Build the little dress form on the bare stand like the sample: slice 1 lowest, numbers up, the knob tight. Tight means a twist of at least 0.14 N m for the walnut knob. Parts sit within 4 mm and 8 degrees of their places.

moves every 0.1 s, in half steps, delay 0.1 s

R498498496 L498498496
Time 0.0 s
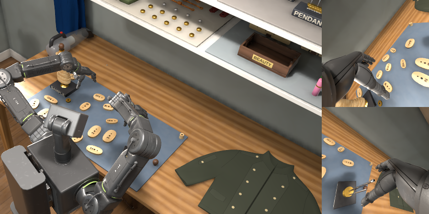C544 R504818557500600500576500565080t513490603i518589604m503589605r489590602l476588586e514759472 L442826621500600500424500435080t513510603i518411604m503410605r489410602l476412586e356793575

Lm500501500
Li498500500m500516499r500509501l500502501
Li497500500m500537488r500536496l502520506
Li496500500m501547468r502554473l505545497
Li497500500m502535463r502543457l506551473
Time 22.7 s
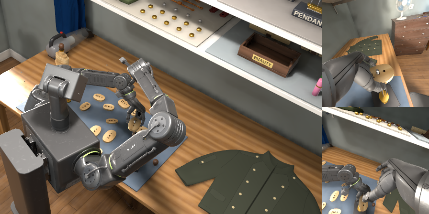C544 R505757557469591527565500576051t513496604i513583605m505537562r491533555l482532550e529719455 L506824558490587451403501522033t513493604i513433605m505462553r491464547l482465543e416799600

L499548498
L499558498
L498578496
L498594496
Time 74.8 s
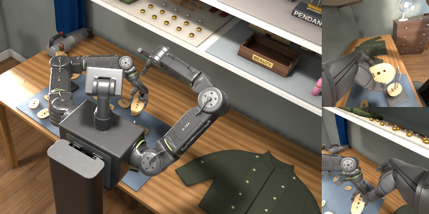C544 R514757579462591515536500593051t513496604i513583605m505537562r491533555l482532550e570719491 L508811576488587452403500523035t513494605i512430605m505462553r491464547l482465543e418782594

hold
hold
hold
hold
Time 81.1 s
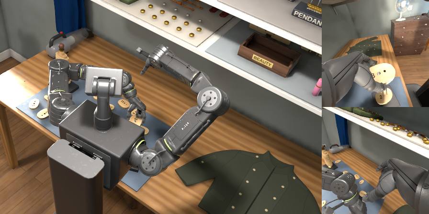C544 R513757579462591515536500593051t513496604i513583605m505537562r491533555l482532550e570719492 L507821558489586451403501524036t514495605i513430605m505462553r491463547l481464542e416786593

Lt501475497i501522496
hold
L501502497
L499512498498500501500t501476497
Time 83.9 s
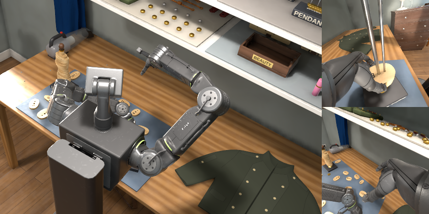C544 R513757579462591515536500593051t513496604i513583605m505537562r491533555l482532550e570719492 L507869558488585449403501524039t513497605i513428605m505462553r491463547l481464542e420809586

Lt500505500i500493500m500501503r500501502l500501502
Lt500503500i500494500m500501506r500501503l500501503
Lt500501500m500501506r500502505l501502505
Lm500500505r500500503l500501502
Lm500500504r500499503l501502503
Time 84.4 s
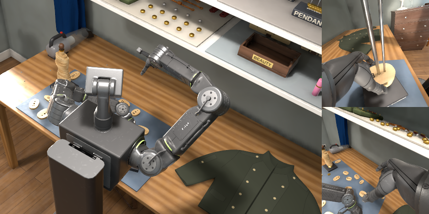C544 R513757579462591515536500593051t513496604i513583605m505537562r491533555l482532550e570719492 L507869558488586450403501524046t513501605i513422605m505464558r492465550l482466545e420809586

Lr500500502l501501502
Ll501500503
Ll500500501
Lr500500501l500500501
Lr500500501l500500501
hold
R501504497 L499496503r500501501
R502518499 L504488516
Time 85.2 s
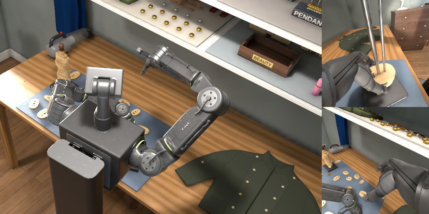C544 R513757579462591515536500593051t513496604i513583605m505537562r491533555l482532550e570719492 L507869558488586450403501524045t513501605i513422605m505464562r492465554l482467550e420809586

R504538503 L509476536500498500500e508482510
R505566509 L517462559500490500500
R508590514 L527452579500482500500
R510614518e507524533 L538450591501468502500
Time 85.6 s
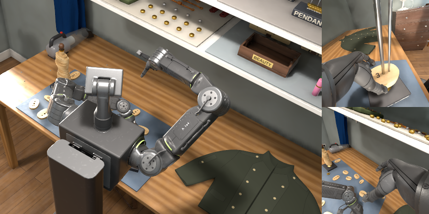C544 R513762580462591515536500593051t513496604i513583605m505537562r491533555l482532550e571720493 L508867563489585449403501522045t513501605i513422605m505464562r492466555l482467550e420807587

R511630519 L537452596500458500500
R512638518 L519462597502452499500
R512642518 L487470594502450499500
R512642518e508554560 L458480585502448499500
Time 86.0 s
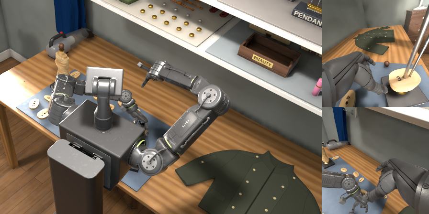C544 R515781583462591514536500593051t513496604i513583605m505537562r491533555l482532550e572724499 L513860577498585448400500504045t513501605i513422605m505464562r492466555l482467550e421804589

R511644519e508564564 L434488575502448499500
R511642519e509574566 L421494564502448499500
R511642519e512586564 L416498555500448500500
R513644520 L416498551500448500500
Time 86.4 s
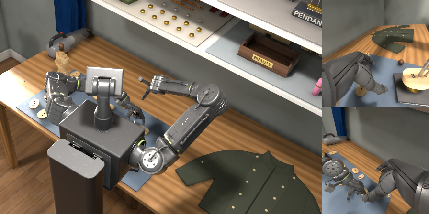C544 R517803587462591514536500593051t513496604i513583605m505537562r491533555l482532550e573733508 L506857590513586450403501476045t513501605i513422605m505464562r492466555l482467550e409800587

R514644522 L418500545500448500500
R514644522e513614550 L418500542500448500500
R514644522e505620547 L419500540500448500500
R513644520e501620540 L419500540500448500500
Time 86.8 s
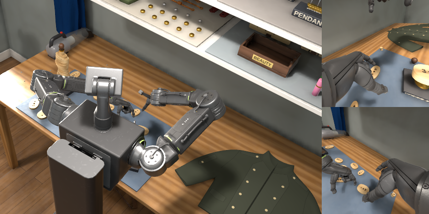C544 R519825591462591514536501593051t513496604i513583605m505537562r491533555l482532550e576749517 L494857598526586456413501450045t513501605i513422605m505464562r492466555l482467550e396795583

R514644522e499622532 L420500537500450500500
R516644521e494622526 L422500536500450500500
R517642523e487622523 L422502533500450500500e451476465
R515638524e482618517 L424500532500448500500
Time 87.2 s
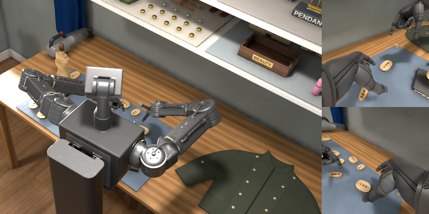C544 R521848594462591514535501593051t513496604i513583605m505537562r491533555l482532550e576767523 L482858605537586465430500428045t513501605i513422605m505464562r492466555l482467550e386791577

R514628522e473610517 L426500531500448500500
R512614521e474598510 L426502531500448500500
R511594519e475590505 L425502530500448500500
R508570519e479574500 L425502530500448500500
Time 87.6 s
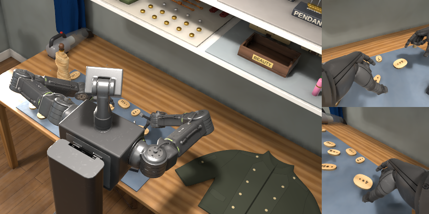C544 R523869598462591514535501594051t513496604i513583605m505537562r491533555l482532550e572784525 L470858611545586476453500412045t513501605i513422605m505464562r492466555l482467550e378788571

R506548515e485554497 L425502530501448502500
R506526511e488534500 L424502528503448501500
Re493518499 L424502528503446501500
L425502525502448499500
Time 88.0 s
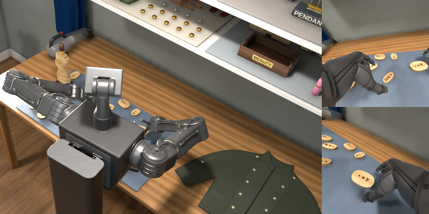C544 R523878601462591514536501593051t513496604i513583605m505537562r491533555l482532550e570793525 L458859617549586489479500402045t513501605i513422605m505464562r492466555l482467550e374785567

L425504525500448500500
L425504525500448500500
L424506523500446500500
L423506522501446502500
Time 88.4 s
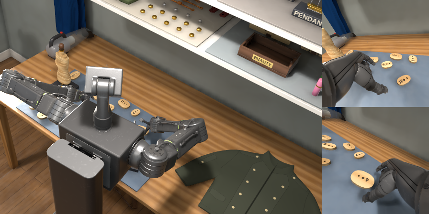C544 R524879601462591514536500593051t513496604i513583605m505537562r491533555l482532550e570794525 L447860622551586503506500400045t513501605i513422605m505464562r492466555l482467550e371782564

L422506520501448502500
L423506517501448502500
L422508515500448500500
L420508516500448500500
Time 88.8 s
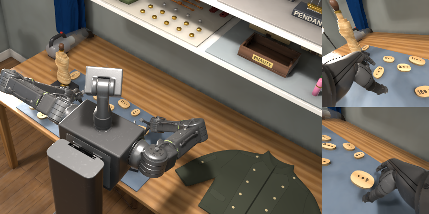C544 R524879601462591515536500593051t513496604i513583605m505537562r491533555l482532550e570794525 L434861626548586517534500406045t513501605i513422605m505464562r492466555l482467550e370781562

L419510515501448502500
L418512513501448502500
L416512509501448502500
L413512509500448500500
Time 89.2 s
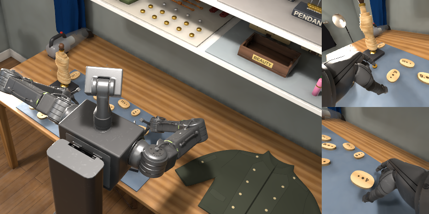C544 R524879601462591515536500593051t513496604i513583605m505537562r491533555l482532550e570794525 L422863629541586530558500419045t513501605i513422605m505464562r492466555l482467550e369780561

L413514504500448500500
L411516501500446500500
L409518497501446502500
L408520494499448503500
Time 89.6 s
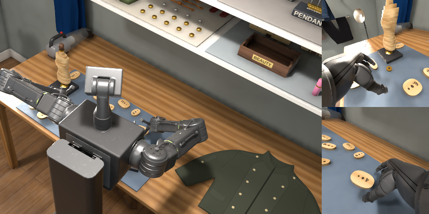C544 R524878601462591515536500593051t513496604i513583605m505537562r491533555l482532550e570794525 L408865631532586540579500438045t513501605i513422605m505464562r492466555l482467550e369780561

L404520491499448503500
L401522490500448500500
L404522491500450500500
L417520491500458500500
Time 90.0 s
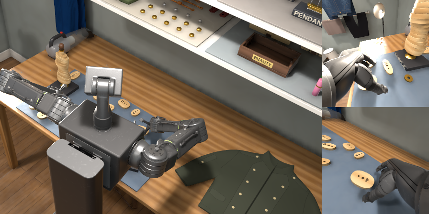C544 R524879601462591515536500593051t513496604i513583605m505537562r491533555l482532550e570794525 L392868631519586547593500462045t513501605i513422605m505464562r492466555l482467550e369780561

L433518494501466502500
L444514494501474502500
L448514497499476503500
L448518497498476501500e504516503
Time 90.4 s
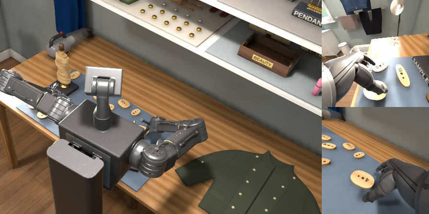C544 R524878601462591515536500593051t513496604i513583605m505537562r491533555l482532550e570794525 L380872630509586550598500482045t513501605i513422605m505464562r492466555l482467550e369781561

L445522496500476500500e505522502
L449526498500478500500e501534493
L454530500
L465528499500490500500
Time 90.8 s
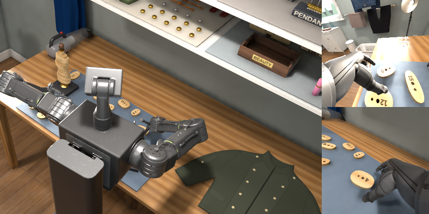C544 R524878601462591515536500593051t513496604i513583605m505537562r491533555l482532550e570794525 L372875630503586550600500494045t513501605i513422605m505464562r492466555l482467550e370784562

L479518500
hold
hold
hold
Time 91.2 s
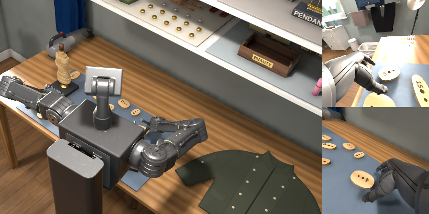C544 R524878601462591515536500593051t513496604i513583605m505537562r491533555l482532550e570794525 L368879631501587550600500498045t513501605i513422605m505464562r492466555l482467550e370788561

hold
R495504503
R490510510e483520507
R479520520e471536509
R471528530e460548510
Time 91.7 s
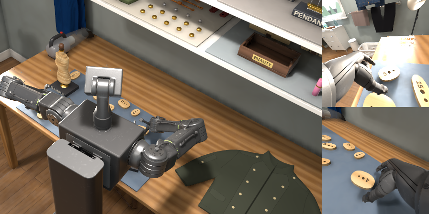C544 R523879602462591515536500593051t513496604i513583605m505537562r491533555l482532550e569795525 L368879631501587550600500498045t513501605i513422605m505464562r492466555l482467550e370788561

R467536532e451556511
R471542527
R480544518
R489540508
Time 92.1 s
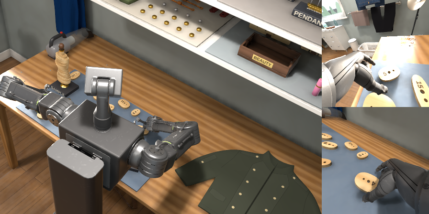C544 R519884607462591514536501593051t513496604i513583605m505537562r491533555l482532550e563802527 L368879631501587550600500498045t513501605i513422605m505464562r492466555l482467550e370788561

R496532502
R499524498
hold
hold
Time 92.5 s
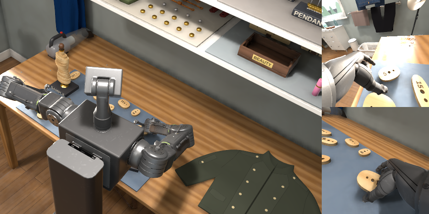C544 R517890608462591514536500593051t513496604i513583605m505537562r491533555l482532550e558807527 L368879631501587550600500498045t513501605i513422605m505464562r492466555l482467550e370788561

hold
Rt500503500i500496500
Rt499509500i499490500
Rt499513500i499486500
Rt499513500i499493500
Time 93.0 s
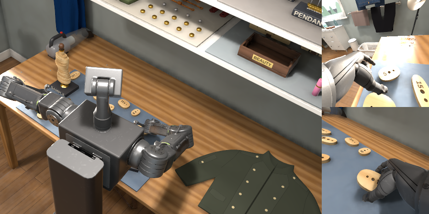C544 R517891608462591514536500593046t513498604i513579605m505537562r491533555l482532550e558808527 L368879631501587550600500498045t513501605i513422605m505464562r492466555l482467550e370788561

Rt499506500i500493500
Rt499506500i500494500 L501498497
hold
Rt500515500i501485500m501500498r500501498l501501498
Rt501524498i502477498m501500497r500500497
Rt500525497i502476497l501501498
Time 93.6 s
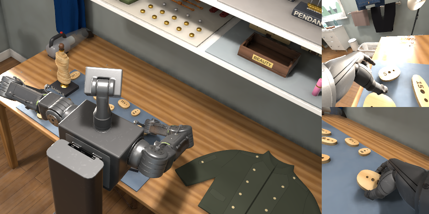C544 R517890608462591515536500593035t514506604i513571605m505537561r491534554l482533549e558808527 L368879631501586550600500498045t513501605i513422605m505464562r492466555l482467550e370788561

Rt500525496i502477496m500500497r500500498l501500498
Ri502477496r500500498
Ri502476496m500500497r500500498l500500498
Rr500500498l500500498
Rt500523497i502477497m500500497r500500498
Rt500521497i502479497r500500498l500500498
Rt500519498i502481498m500500498r500501498
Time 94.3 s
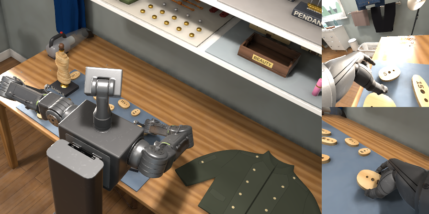C544 R517890608462591515536500593033t514507605i513570605m506537555r492533550l482533545e558808527 L368879631501586550600500498045t513501605i513422605m505464562r492466555l482467550e370788561

R499500498t500517498i501484498m500501498l500501498
R499488498t499516498r500501499
R496468497i501485498r500501499
R486440499500494500500t500518498i501482498l500501499
R470416498500486500500t501519498i501481498r500501499
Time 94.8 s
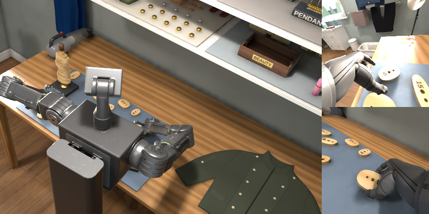C544 R517888609462591515536500593034t513507604i513571605m506538553r492535548l482534543e559807527 L368879631501587550600500498045t513501605i513422605m505464562r492466555l482467550e370788561

R446400498500476500500
R427390499500468500500r500501499
R413386500500460500500e490416531
R406384499500454500500t502520498i503480497e482420530
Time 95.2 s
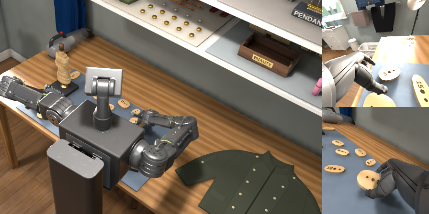C544 R509873609461591510525500597034t513507604i512570605m506538553r492536547l482535542e561797530 L368879631501587550600500498045t513501605i513422605m505464562r492466555l482467550e370788561

R403386498500452500500e473426531
R403386498500450500500e466428530
R403390498500448500500e465440524
R404392500498448501500t501522497i501479497e463470520
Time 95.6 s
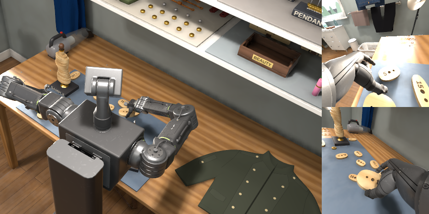C544 R494856609460592500500500600034t513507605i513570605m506538553r492536547l482535542e558786534 L368879631501587550600500498045t513501605i513422605m505464562r492466555l482467550e370788561

R406394499499448503500e467504514
R409396497499446503500e463532511
R416396492499446503500e457534512
R421396489501446502500
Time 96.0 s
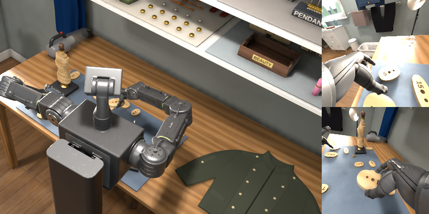C544 R480840609462592488473501596034t513507604i512570605m506538553r492536547l482535542e553783537 L368879631501587550600500498045t513501605i513422605m505464562r492466555l482467550e370788561

R430392481501448502500
R440390474501448502500
R465388460501448502500t501521497i502480497
R494392447501448502500e500452504
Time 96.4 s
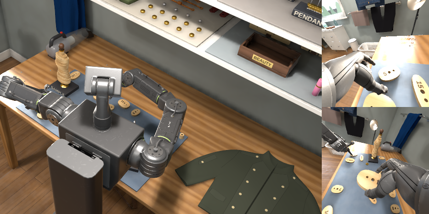C544 R469824607466592478447501585034t513507604i512570605m506538553r492536547l482535542e546784539 L368879631501587550600500498045t513501605i513422605m505464562r492466555l482467550e370788561

R533410436500448500500e534454491
R567430427498448501500t501520498i502481498e558454484
R596456425498448501500t501519498e571476475
R614474424498448501500e575494470
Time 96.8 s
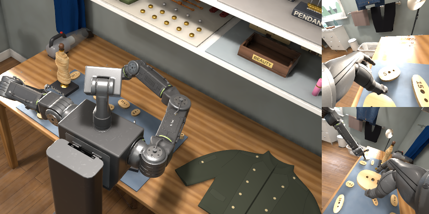C544 R473810597473592470426500567034t513507605i512570605m506538553r492536547l482535542e550777539 L368879631501587550600500498045t513501605i513422605m505464562r492466555l482467550e370788561

R622486424498448501500t501520497i502480497e579506461
R628494425498450501500t501522497i502478496e578494460
R628498425497452499500e574478455 Le500504500
R624500427497456499500i502479497e568466454
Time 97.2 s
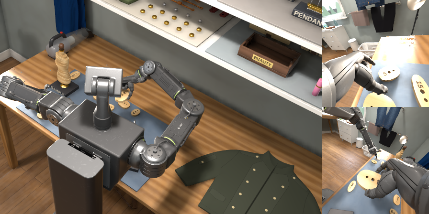C544 R492808586481591464411499545034t513507604i512570605m506538553r492536547l482535542e562776533 L368879631501587550600500498045t513501605i513422605m505464562r492466555l482467550e370788561

R612504434499464498500t501521497i502480497e560468456
R595506444499470498500e546470463
R570514457497480499500t501519498i502481498e531478474
R548520471497488499500i502482498e520486482
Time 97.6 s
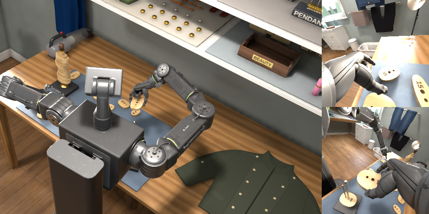C544 R508808576489592462404499527034t513507604i512570605m506538553r492536547l482535542e573771526 L368879631501586550600500498045t513501605i513422605m505464562r492466555l482467550e370788561

R527518483e510498492
Rt501520497i502480497e504502498
R506506494t501521497i503479497
hold
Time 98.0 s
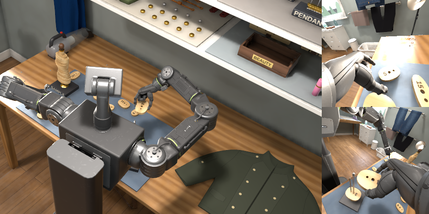C544 R513811574490591460403500523034t513507604i512570605m506538553r492536547l482535542e576770523 L368879631501587550600500498045t513501605i513422605m505464562r492466555l482467550e370788561

Ri502479497
hold
hold
hold
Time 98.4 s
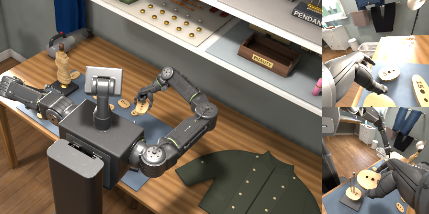C544 R513811574490591460403500523034t513508604i512570605m506538553r492536547l482535542e576770523 L368879631501587550600500498045t513501605i513422605m505464562r492466555l482467550e370788561

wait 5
R497498486
R491498471t501520497i502480497
R480498447500498500500
R471500427e525492475
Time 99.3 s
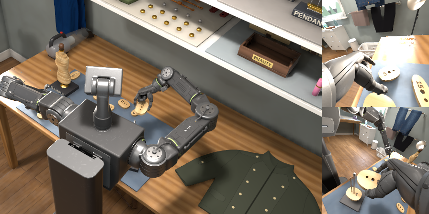C544 R512811573490591460403500523034t513508604i512570605m506538553r492536547l482535542e576770522 L368879631501587550600500498045t513501605i513422605m505464562r492466555l482467550e370788561

R469504419e528492471
R470510421t501518498i502482498e526496472
R477518442t501517498i502483498e517502481
R487522464i502484498
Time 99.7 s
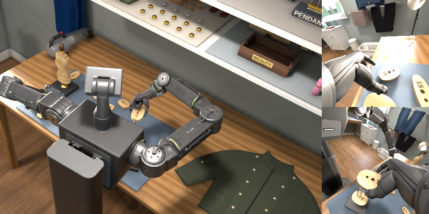C544 R508812562491591460403500522034t513507604i512570605m506538553r492536547l482535542e581769518 L368879631501587550600500498045t513501605i513422605m505464562r492466555l482467550e370788561

R495518482i501484498
R499512494498500501500
R500504496i501482498
hold
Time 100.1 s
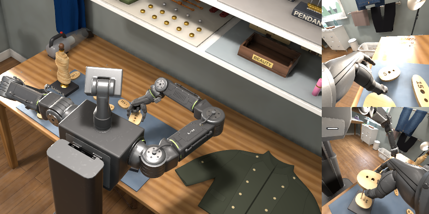C544 R506815558491591460403500523034t513508604i512571605m506538553r492536547l482535542e582770517 L368879631501587550600500498045t513501605i513422605m505464562r492466555l482467550e370788561

hold
hold
R501500497
R501504497501500502500
R501508497
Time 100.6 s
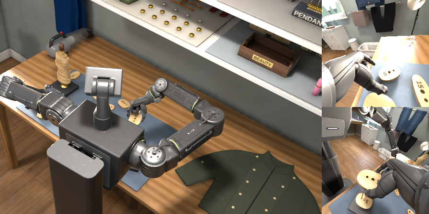C544 R506815558491591459403500523034t513508604i512570605m506538553r492536547l482535542e582770517 L368879631501587550600500498045t513501605i513422605m505464562r492466555l482467550e370788561

R501512497
R503512496
R501514497
R501514497
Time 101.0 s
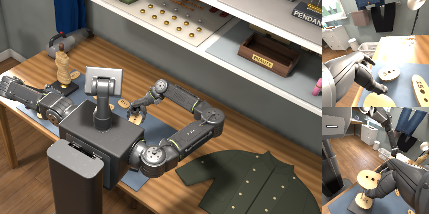C544 R506817558490591460403499522034t513508604i512570605m506538553r492536547l482535542e582771517 L368879631501587550600500498045t513501605i513422605m505464562r492466555l482467550e370788561

R501514497
R501514497
R503514496
hold
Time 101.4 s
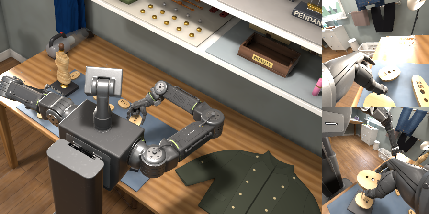C544 R506820558490591460403499522034t513508604i512570605m506538553r492536547l482535542e582773517 L368879631501587550600500498045t513501605i513422605m505464562r492466555l482467550e370788561

hold
hold
R500500496
hold
